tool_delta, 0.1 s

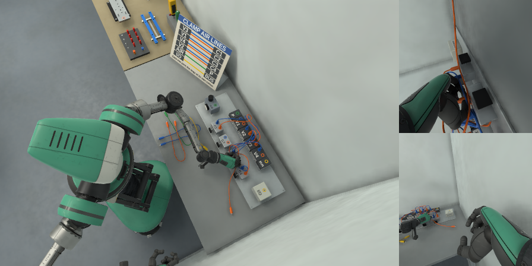R -119 1103 -62, 25 71 66, 97 -19 -17, 13, tips 17 27 107, 17 67 108, 6 43 74, -10 41 66, -22 39 60. L 218 1375 401, 69 44 57, -65 2 76, 0, tips 14 -36 106, 18 -57 110, 7 -45 63, -10 -43 56, -22 -42 51. Base. Camera 1425, 0 93 37, 100 0 0

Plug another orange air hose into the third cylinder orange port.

R500502501500500500501t500500500i500500500m500500500r500500500l500500500 L516502507499501501499t506478485i505523482m500501500r500500500l501500500 B500500500
